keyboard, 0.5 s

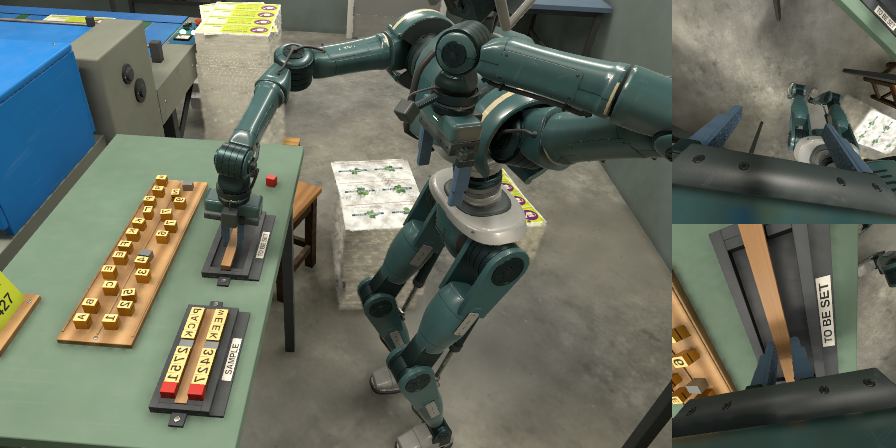R -195 726 852, -10 99 4, 99 10 -7, 19. L 182 446 697, 0 100 0, -27 0 96, 110. Base. Camera 1639, 2 62 79, 100 -4 0

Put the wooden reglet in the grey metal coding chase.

R> f8 s2 k2 l1 x6
